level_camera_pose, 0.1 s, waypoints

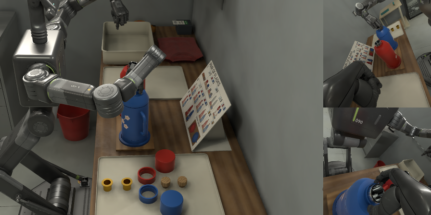R -83 889 1436, 0 100 0, -70 0 72, 53, tips 14 11 124, 24 78 126, 6 79 125, -10 41 66, -22 39 59. L -201 810 1922, 0 100 -1, -51 1 86, 0, tips 21 -44 81, 17 -46 124, 6 -43 74, -10 -40 67, -22 -38 60. Base. Camera 1181, 2 57 82, 100 -4 0
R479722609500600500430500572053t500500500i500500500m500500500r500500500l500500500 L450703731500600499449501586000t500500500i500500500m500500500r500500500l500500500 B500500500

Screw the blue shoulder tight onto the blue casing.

R480723609500600500503500600036t504533494i498484497m500487496r500500496l502500495 L450703730500600499449500586000i500499501r500499500 B499500500
